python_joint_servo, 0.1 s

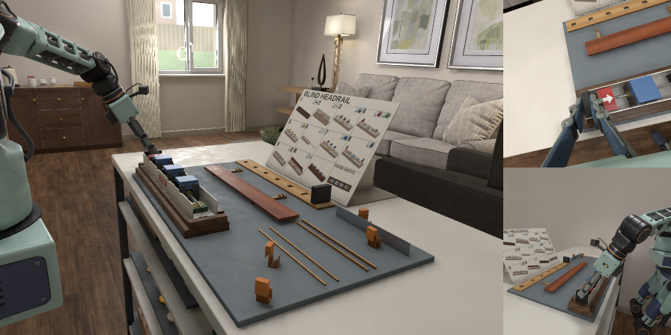R joints -84 74 -56 55 29 55 60, 490 557 91, 50 -8 -86, -17 -98 -1, 15. Torso joints 394. Base. Camera 41 -501 371, 60 75 -28, 79 -62 2
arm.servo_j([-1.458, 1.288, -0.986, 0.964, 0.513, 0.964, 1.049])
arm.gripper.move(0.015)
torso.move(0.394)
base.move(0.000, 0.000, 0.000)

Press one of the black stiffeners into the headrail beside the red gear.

arm.servo_j([-1.457, 1.285, -0.986, 0.960, 0.512, 0.970, 1.050])
arm.gripper.move(0.000)
